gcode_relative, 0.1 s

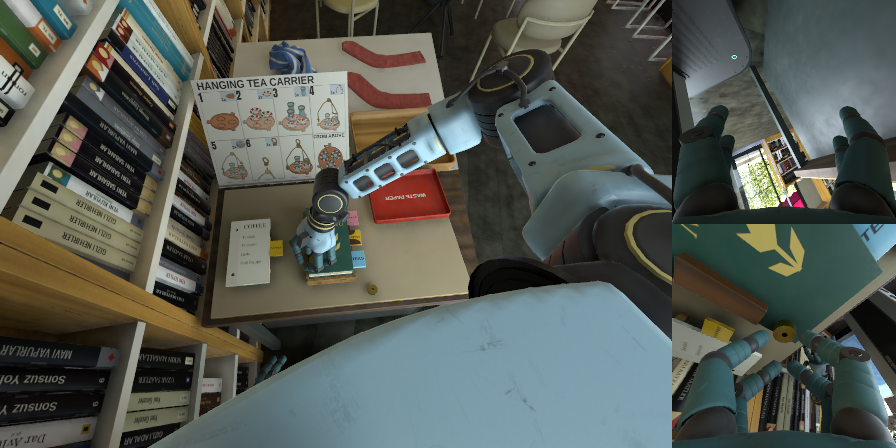R 379 -96 888, -9 32 -94, -96 -27 -1, 29, tips 18 -23 131, 19 23 131, -19 11 127, -19 -10 127. L 184 86 649, 24 -71 -66, 88 -12 46, 112, tips 19 66 131, 19 -66 131, -19 -66 131, -19 66 131. Base. Head -27 60. Camera 111 -31 1531, 44 -23 -87, -46 -89 0

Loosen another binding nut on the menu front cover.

T1 G91 G1 X3.1 Y-0.3 Z0.6 A0.2 B-0.3 C-12.4 S29.9
T1 M100 (middle) 0.0 2.1 1.1
T1 M100 (ring) 0.0 -2.3 1.1
